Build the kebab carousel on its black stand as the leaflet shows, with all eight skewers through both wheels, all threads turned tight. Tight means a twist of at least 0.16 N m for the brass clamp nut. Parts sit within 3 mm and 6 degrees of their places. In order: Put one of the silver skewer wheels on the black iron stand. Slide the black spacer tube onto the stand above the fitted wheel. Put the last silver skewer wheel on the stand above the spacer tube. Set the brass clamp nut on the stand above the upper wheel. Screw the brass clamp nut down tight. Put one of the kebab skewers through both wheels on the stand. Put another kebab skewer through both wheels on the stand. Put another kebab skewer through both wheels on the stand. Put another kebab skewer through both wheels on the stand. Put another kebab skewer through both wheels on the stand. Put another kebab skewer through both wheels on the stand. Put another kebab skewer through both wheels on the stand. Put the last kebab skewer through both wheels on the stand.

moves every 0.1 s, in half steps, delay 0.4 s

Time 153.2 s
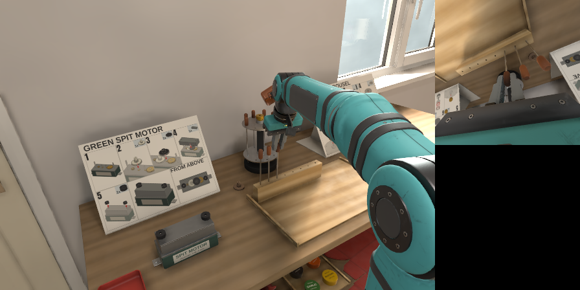C527 R539617464491596528404499473014

R488378533502502499500
R479388560502506499500
R467400584502508499500
R463406596500508500500
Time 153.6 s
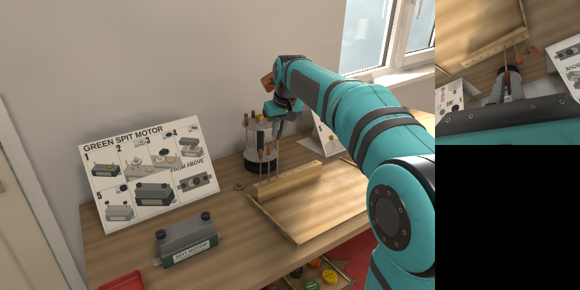C527 R539603465491596528404499473014

R459410601503510501500
R459412601503510501500
R461416597503510501500
R464422590503508501500
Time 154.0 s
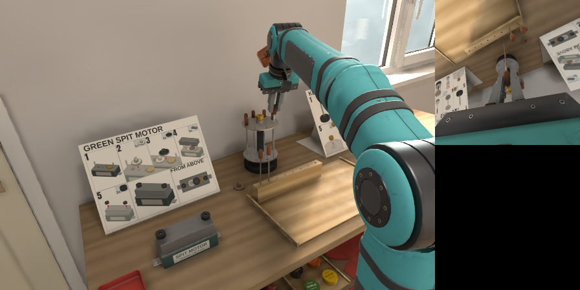C527 R536584473492596528403499476014

R470446577503506501500
R478470559503506501500
R486496535
R492508517
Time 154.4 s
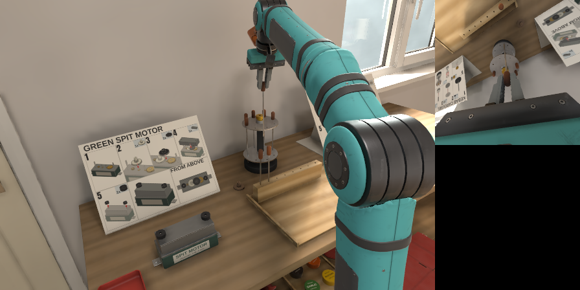C527 R530569490494595529402500481014

R496512505
R498508501
hold
hold
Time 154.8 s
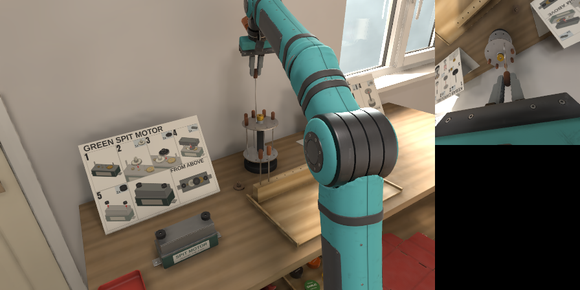C527 R526563501495595530401499484014

hold
R500508496
R500520496
R500528496499500498500
